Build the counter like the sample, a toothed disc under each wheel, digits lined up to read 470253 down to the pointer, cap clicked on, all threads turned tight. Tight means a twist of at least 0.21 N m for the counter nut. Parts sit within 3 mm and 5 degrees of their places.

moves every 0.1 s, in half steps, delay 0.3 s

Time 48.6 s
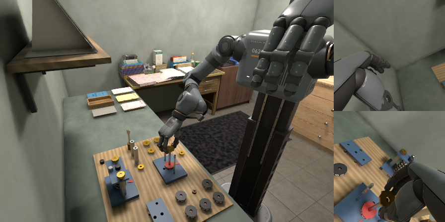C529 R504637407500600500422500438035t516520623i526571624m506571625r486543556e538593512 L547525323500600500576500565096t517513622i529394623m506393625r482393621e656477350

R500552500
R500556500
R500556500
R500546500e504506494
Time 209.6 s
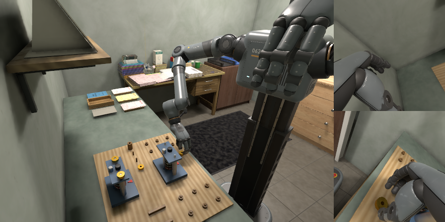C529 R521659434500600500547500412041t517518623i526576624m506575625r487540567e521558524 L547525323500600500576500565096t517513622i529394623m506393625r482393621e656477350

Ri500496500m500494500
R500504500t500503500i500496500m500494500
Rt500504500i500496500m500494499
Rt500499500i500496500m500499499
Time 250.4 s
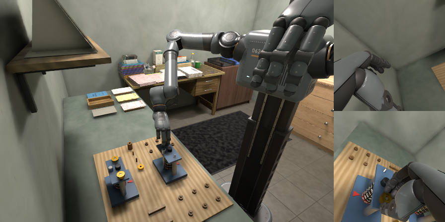C529 R498635418501600492511492401021t517528623i525566625m506565624r487542556e512537515 L547525323500600500576500565096t517513622i529394623m506393625r482393621e656477350

R502498500498548500500
R502496500498550500500
R502496500500552500500
R502498498500574502500e541594511
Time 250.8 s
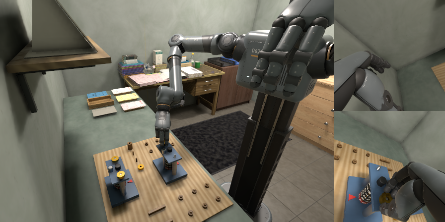C529 R498635418499600492485492401021t517527623i525565625m506564624r487542556e517545522 L546525323500600500576500565096t517513622i529394623m506393625r482393621e656477350

R500500498500600500500t501511497m500496499r500501500
R498504500500614500500t500503500i500500499m500497500r500500501
R496504500500616500500m500498500r500500502
R496506498500616498500t499501500i500499500m500498499r500499503e534616396
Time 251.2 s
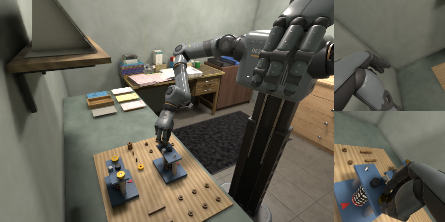C529 R498634418495600493444491417015t517530623i525561624m506564624r487542556e524561527 L547525323500600500576500565096t517513622i529394623m506393625r482393621e656477350

R500508496502610498500t500504499i500498500m500498499
R504508494502572500500t501506498i500497500m500497499r500500501
R502508494502528500500t502507498
Rt502507499i500498500m500498500r500500499
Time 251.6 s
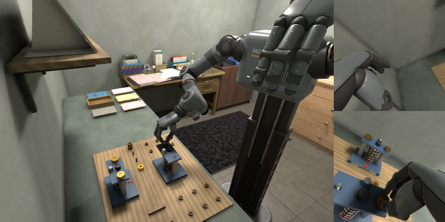C529 R498634419491600498401491489012t516533622i525561623m506561624r487542558e533588513 L547525323500600500576500565096t517513622i529394623m506393625r482393621e656477350

Rt503507498i500498499
R498502502500500500500t503508498i500497499m500498499r500501498
hold
hold
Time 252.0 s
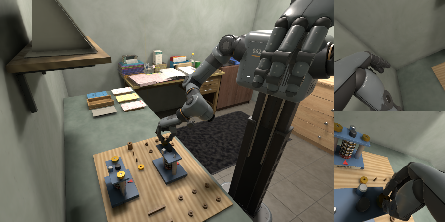C529 R499634418491600501403491522007t515534622i525558623m506559623r487542559e537596503 L547525323500600500576500565096t517513622i529394623m506393625r482393621e656477350

R496502498r500500499
hold
hold
hold
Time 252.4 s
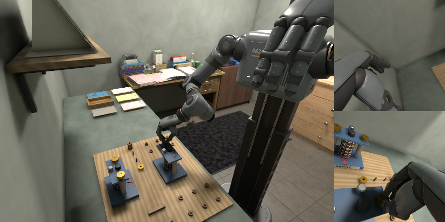C529 R499634419491600501403491522005t516535622i524556622m506557622r486543557e537596503 L547525323500600500576500565096t517513622i529394623m506393625r482393621e656477350

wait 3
R494502496500498494500i500501501
R494502496501498490500t501503499i500504501m500504501r500499502
R492498495501498488500t501494501i501510502m500510502r500498506
R492496493499498488500t501489502i501514502m500513503r500499507
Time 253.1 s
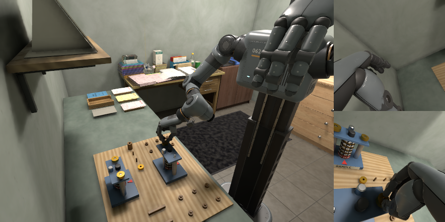C529 R499634419492600501403492523005t516535622i524556622m506557622r486543557e537596503 L547525323500600500576500565096t517513622i529394623m506393625r482393621e656477350

R496496494t501489502m500510502r500500507
R502498496500490498500t500493501r500499505
R502502498502458500500
R502508500500420500500
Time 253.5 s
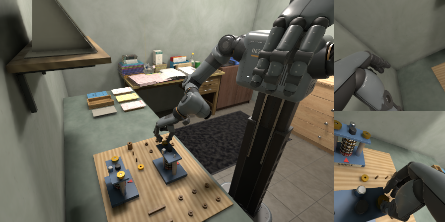C529 R498633418500600500403500522023t517528623i525567624m506567624r487541563e536596502 L547525323500600500576500565096t517513622i529394623m506393625r482393621e656477350

R502506502500402500500e475426590
R502502502500400500500
R502500500500400500500
R502500498498398500500e464400549
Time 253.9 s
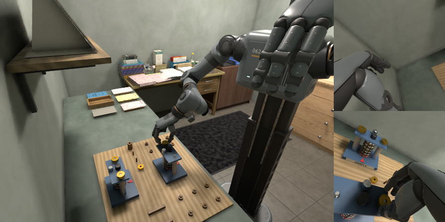C529 R498634418500600501401500483031t517523624i526570625m506570625r487540566e534591510 L547525323500600500576500565096t517513622i529394623m506393625r482393621e656477350

R502504496498398498500
R500508498498406498500
R498510500498442500500
R496510502
